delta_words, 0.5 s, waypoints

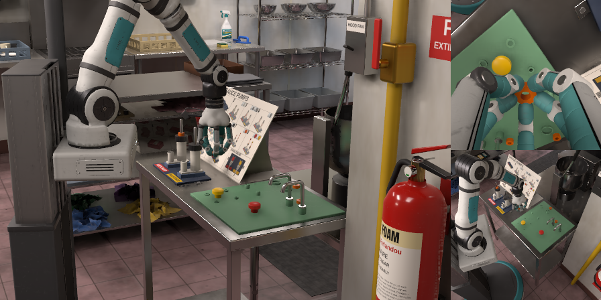R -33 604 2034, 0 100 0, 90 0 44, 18, tips 0 -17 146, 16 -5 146, 10 14 146, -10 14 145, -17 -6 146. Base. Camera 756, 0 28 96, 100 0 0

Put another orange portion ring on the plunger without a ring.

R left 72 up 55 away 185 tipaway 0 close 15t500508496i488503493m493489493r505490494l512504493 B500500500
